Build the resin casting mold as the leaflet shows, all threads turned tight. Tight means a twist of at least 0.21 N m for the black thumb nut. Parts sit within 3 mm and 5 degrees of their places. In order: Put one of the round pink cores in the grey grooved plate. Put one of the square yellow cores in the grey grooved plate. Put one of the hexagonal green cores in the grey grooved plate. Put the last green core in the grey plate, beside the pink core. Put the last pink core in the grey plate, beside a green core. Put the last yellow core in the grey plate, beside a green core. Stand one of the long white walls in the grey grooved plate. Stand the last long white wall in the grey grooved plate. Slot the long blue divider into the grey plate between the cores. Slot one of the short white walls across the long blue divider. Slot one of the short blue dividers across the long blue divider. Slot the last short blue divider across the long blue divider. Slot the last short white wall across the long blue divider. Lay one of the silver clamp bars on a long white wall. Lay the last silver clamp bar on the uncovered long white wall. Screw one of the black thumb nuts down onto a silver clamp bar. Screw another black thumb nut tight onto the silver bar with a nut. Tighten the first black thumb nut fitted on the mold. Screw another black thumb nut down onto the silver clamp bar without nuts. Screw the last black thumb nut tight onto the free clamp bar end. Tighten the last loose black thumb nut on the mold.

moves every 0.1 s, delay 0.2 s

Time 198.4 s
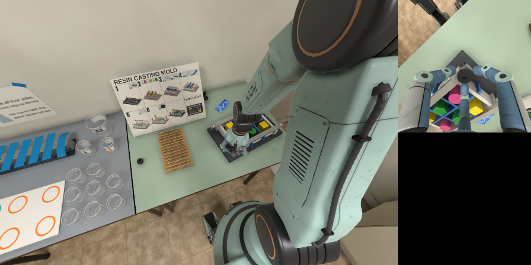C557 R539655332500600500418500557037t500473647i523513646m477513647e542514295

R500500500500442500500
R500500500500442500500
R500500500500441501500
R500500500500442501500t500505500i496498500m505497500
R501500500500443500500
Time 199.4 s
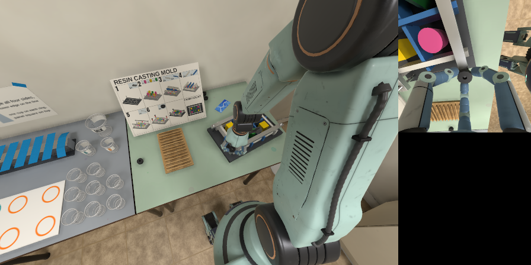C557 R539655332500600500478500402027t500479647i519511647m481510647e542514295

Rm512494495
R500500500500504500500t500508497i489493495m513493494
R500500500500525500500t500508497
R500499500500547500500m513492493
R501500500500556500500t500509496i488494494m513491493
R501500500500557499500t500511495i485493492m515490491
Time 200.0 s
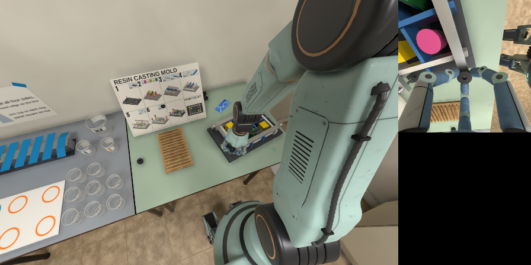C557 R539656332500600500454500411024t500480646i518510646m483510646e542514296

R500499500500558499500t500512494i484492491m516489490
R500500500500558500500
R500500500500558500500
R500499500500558499500m516488491
R500499500500559499500
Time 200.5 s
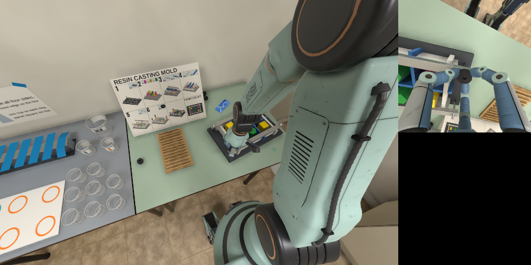C557 R539656332500600500400500500023t500481645i517510645m483510646e541514296

R500499500500558500500
R500499500500558500500
R500499500500558500500
R500499500500559500500
R501499500500559499500
